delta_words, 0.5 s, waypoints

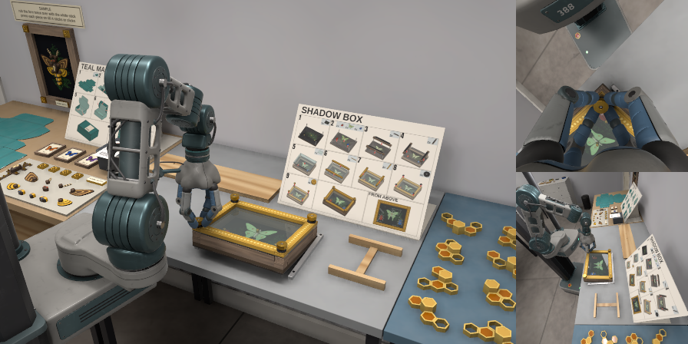R -180 746 1113, -5 98 -18, 48 18 86, 18, tips 0 -20 157, 18 0 157, 0 17 156, -18 0 157. Base. Camera 846, -2 48 88, 100 4 0

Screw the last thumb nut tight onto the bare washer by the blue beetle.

R left 3 down 11 near 6 tipaway 4 tipright 2 close 15t501524486i464499473m503468479r540499470 B500500500
